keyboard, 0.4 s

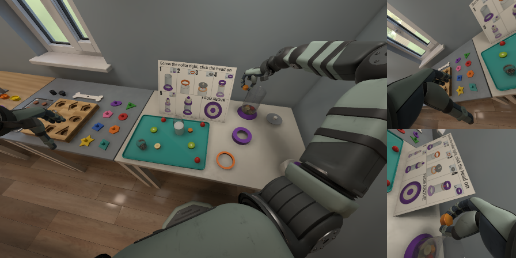R 265 401 551, -1 100 0, -57 -1 82, 21, tips 12 22 105, 20 56 105, 5 56 106, -8 35 50. L -402 313 215, 1 100 0, 34 0 -94, 81, tips 13 10 103, 18 -89 104, 3 -89 105, -11 -90 102. Base. Head -20 54. Camera 612, 0 81 59, 100 0 0

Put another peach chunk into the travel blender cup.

R> d71 f21 w20 e6 x15
